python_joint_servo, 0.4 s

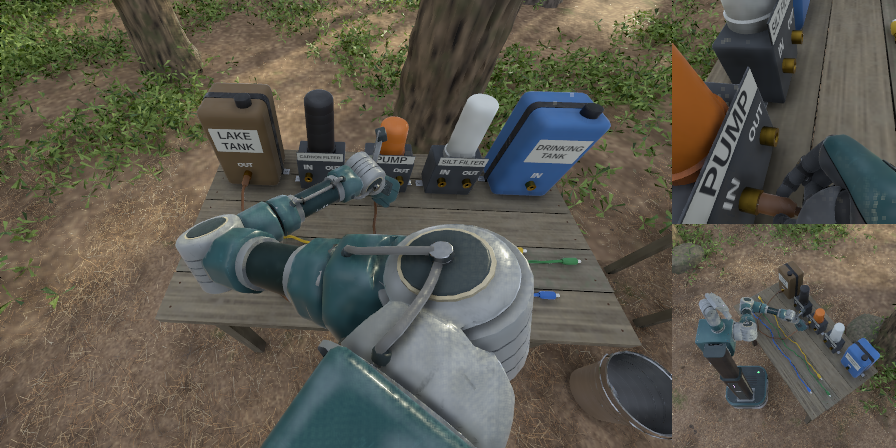R joints 62 -13 103 113 -49 -50 60, 321 -550 875, 56 -37 -74, -80 -48 -37, 2, tips 9 37 122, 15 64 125, 6 45 63, -11 43 56, -22 41 51. Torso joints 752. Base. Head -53 56. Camera 91 -56 1461, 34 -45 -83, -80 -60 0
arm.servo_j([1.085, -0.231, 1.795, 1.969, -0.850, -0.866, 1.048])
arm.gripper.move(0.002)
arm.move_thumb(0.009, 0.037, 0.122)
arm.move_index(0.015, 0.064, 0.125)
arm.move_middle(0.006, 0.045, 0.063)
arm.move_ring(-0.011, 0.043, 0.056)
arm.move_little(-0.022, 0.041, 0.051)
torso.move(0.752)
base.move(0.000, 0.000, 0.000)
head.move(-0.924, 0.976)

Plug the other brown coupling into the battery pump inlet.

arm.servo_j([1.097, -0.221, 1.798, 1.950, -0.849, -0.850, 1.042])
arm.gripper.move(0.000)
arm.move_thumb(0.018, 0.064, 0.110)
arm.move_index(0.021, 0.032, 0.111)
arm.move_ring(-0.011, 0.043, 0.055)
arm.move_little(-0.021, 0.042, 0.051)
